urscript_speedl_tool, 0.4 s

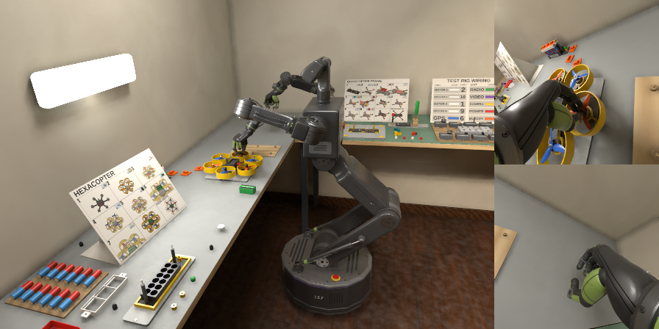R 112 580 2211, -1 100 0, -78 -1 63, 11, tips 17 29 106, 18 65 108, 6 44 74, -10 40 66, -21 39 59. L -91 708 1828, -4 100 -3, 92 5 38, 6, tips 13 -38 123, 23 -61 125, 6 -57 123, -10 -42 56, -22 -41 51. Base. Camera 1590, -3 39 92, 100 8 0

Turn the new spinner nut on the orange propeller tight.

speedl(in_tool([0.001, -0.001, -0.001, 0.00, 0.00, 0.00]), a=5) # right
rq_move(227) # right
set_thumb([0.000, 0.000, 0.000]) # right
set_index([0.000, 0.000, 0.000]) # right
set_middle([0.000, 0.000, 0.000]) # right
set_ring([0.000, 0.000, 0.000]) # right
set_little([0.000, 0.000, 0.000]) # right
speedl(in_tool([-0.004, 0.002, -0.001, 0.01, 0.11, 1.60]), a=5) # left
rq_move(255) # left
set_thumb([-0.003, -0.002, 0.001]) # left
set_index([0.000, 0.000, 0.000]) # left
set_middle([0.000, 0.000, 0.000]) # left
set_ring([-0.002, -0.002, -0.002]) # left
set_little([0.000, 0.000, 0.000]) # left
set_base([0.000, 0.000, 0.002])
